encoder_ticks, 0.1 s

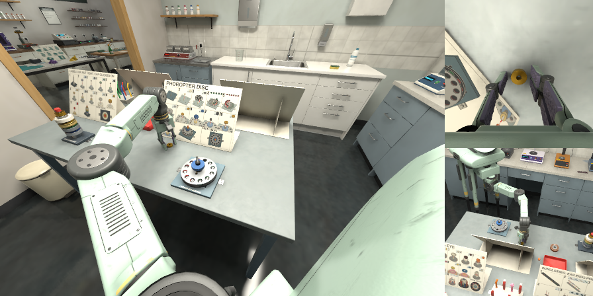R joints -14 99 90 55 83 95 132, 871 -159 21, 0 0 -100, -10 99 0, 44. Torso joints 613. Base. Head -34 40. Camera 226 -48 492, 63 -43 -64, -56 -83 0
1887,3174,3068,2677,2990,3131,3555,44,613,0,0,2048,1657,2505

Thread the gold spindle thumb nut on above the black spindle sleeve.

1887,3174,3068,2677,2990,3131,3555,4,613,0,0,2048,1657,2505
